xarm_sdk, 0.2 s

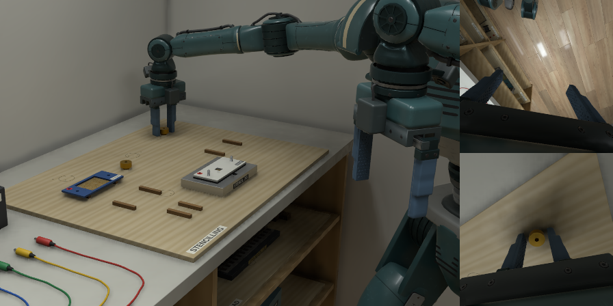R 339 -723 24, 0 -1 -100, -92 -39 1, 37. L 342 238 245, 0 0 -100, 0 100 0, 110. Base. Camera 819 887 567, -36 -87 -34, -93 37 2
right.set_servo_cartesian([338.9, -723.3, 24.1, 179.5, -0.5, -67.2])
right.set_gripper_position(288)
left.set_servo_cartesian([341.7, 238.2, 245.4, -180.0, 0.0, -179.9])
left.set_gripper_position(850)
base.move(0.0, 0.0, 0.0)

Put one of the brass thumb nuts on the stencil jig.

right.set_gripper_position(142)
base.move(-0.1, 0.0, 0.0)
